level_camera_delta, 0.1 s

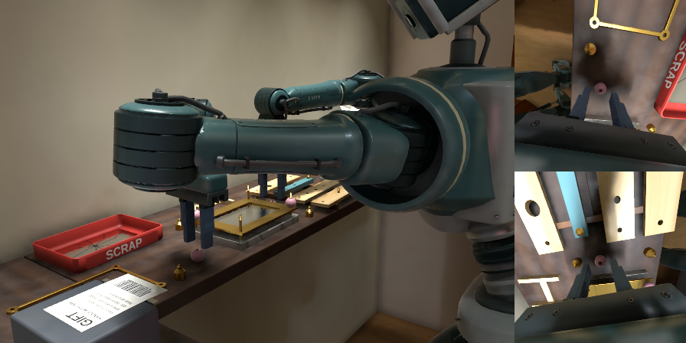R 30 299 1060, 0 100 0, 86 0 -51, 36. L -109 299 777, -1 100 0, -74 -1 67, 35. Base. Camera 1191, 0 23 97, 100 2 0

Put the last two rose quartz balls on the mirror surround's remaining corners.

R500502500500500500500 L500502500 B500500500
